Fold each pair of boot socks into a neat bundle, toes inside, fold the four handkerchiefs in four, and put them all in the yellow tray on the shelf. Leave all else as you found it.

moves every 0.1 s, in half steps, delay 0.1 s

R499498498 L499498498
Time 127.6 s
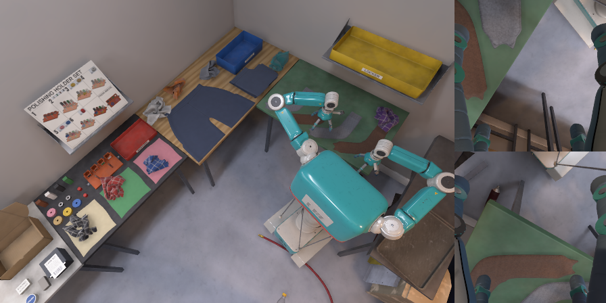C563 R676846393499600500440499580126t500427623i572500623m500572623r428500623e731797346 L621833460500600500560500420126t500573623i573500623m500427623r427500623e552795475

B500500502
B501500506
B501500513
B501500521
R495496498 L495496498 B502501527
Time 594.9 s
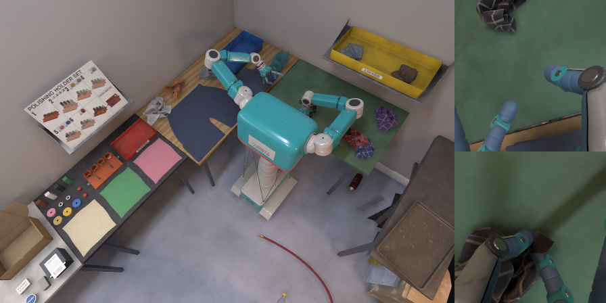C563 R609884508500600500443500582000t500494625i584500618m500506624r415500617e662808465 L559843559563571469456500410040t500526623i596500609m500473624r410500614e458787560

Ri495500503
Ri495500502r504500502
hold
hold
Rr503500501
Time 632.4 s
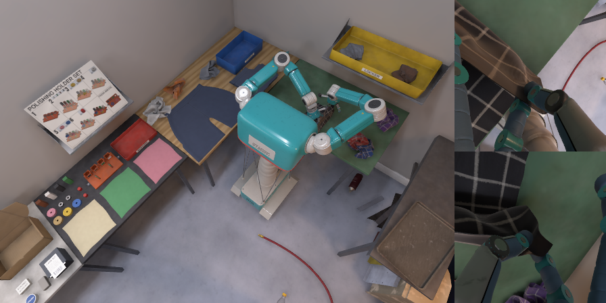C563 R658859518530591530587461530000t500494624i575500622m500506624r424500622e673781443 L620859474534589470568455442000t500502624i583500619m500494628r425500622e564788547

R478512518496510504500 L476514519499502498500
R477514516495510503500 L475514517499500498500
R479516515495510503500 L475516517499500498500
R479516517493508504500 L477516516
R479516517493508504500 L479518515e486506516
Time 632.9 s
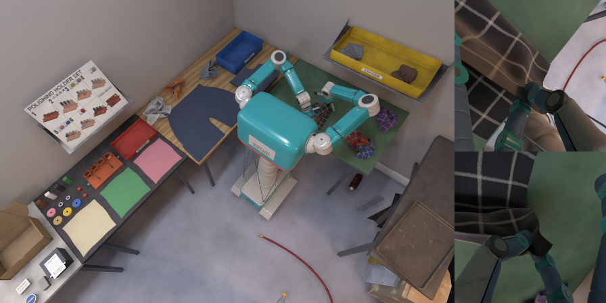C563 R652863523529593523591466525000t500494624i575500622m500506624r424500622e669784453 L613863479536588469567453442000t500502624i583500619m500494628r425500622e559791553

R480516514494508505500 L479520515499500498500e486510516
R480518514494508505500 L479520515e486516516
R481520516493508504500 L479520515e483518520
R482522513493508504500 L480522514e486516516
R484520513495508503500 L480522514497500499500
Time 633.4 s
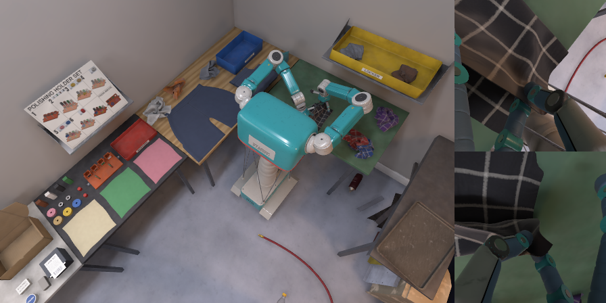C563 R647868526526595515594471520000t500494624i575500622m500506624r424500622e664789461 L609868483536588468566452442000t500501624i583500619m500494628r425500622e555794558

R484520513496508504500 L481522512
R484522513494510505500 L481522512499500498500
R486524512494510505500 L481524512
R486524512496508504500 L482526513
R485524510496508504500e481518521 L484526513499500498500
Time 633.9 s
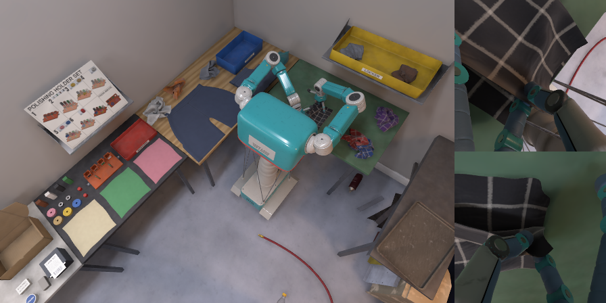C563 R643876530523597506596477513000t500494624i575500622m500506624r424500622e660796467 L603876488537587467565450443000t500501624i583500619m500494628r425500622e551800562

R485520510496508506500 L483522511
R488516508498506505500 L484518508
R491514504497504504500 L487514506
R495508503499504503500 L491508504
R494504501 L495504503
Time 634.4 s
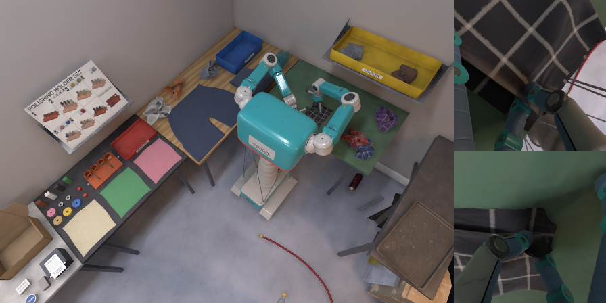C563 R640882533518598502598482508000t500494624i575500622m500506624r424500622e656801471 L600882491538586466565449443000t500501624i583500619m500494628r425500622e547806565

L496502500
hold
R500498500
R500498500498500501500
hold
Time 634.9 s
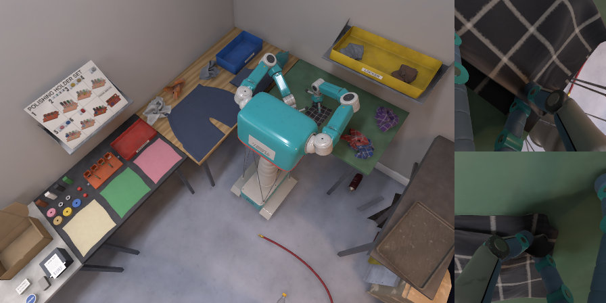C563 R639883533518598501598482507000t500494624i575500622m500506624r424500622e655801471 L599882491538586466565449443000t500502624i583500619m500494628r425500622e546806566

hold
hold
R495496503 L495500503
R491496504502502499500 L492498506501500502500
R490496507 L490498507
R492496506 L492496506503500501500
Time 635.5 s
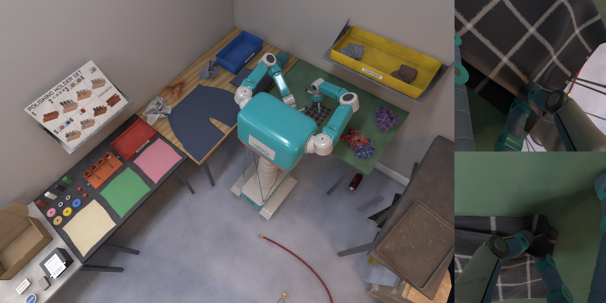C563 R638883534517598501598483506000t500494624i575500622m500506624r424500622e655802472 L598882492538586466565450443000t500502624i583500619m500494628r425500622e546806566

R495496503 L495496503
hold
hold
hold
Rt500513492i502500500m500483489r499500500 L497494499t500488492i503500498m500524487r499500499e500494500
Rt500503496i509500496m500494494r492500496 L497492499t500500496i507500495m500507495r491500495e500490500
